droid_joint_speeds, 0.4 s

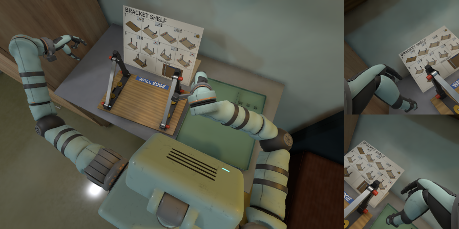R joints 96 19 -46 108 81 -127 126, 492 119 259, 22 28 -93, 96 13 26, 40, tips 13 4 105, 13 76 106, 6 36 62. L joints 6 78 53 74 123 -99 18, 434 638 256, 28 -26 -93, -96 -11 -26, 40, tips 13 -4 105, 13 -75 106, 5 -36 62. Torso joints 166. Base. Camera 147 5 833, 31 22 -92, 46 -89 -5

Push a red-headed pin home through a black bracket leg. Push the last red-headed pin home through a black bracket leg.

[0.02, 0.03, 0.00, 0.07, 0.10, -0.07, 0.09, 0.50, 0.000, -0.002, 0.001, 0.000, 0.000, 0.000, 0.000, 0.000, 0.000, -0.05, 0.00, 0.08, -0.02, 0.04, -0.06, 0.00, 0.51, 0.000, 0.000, 0.000, 0.000, 0.000, 0.000, 0.000, 0.000, 0.000, 0.000, 0.000, 0.000, 0.000]
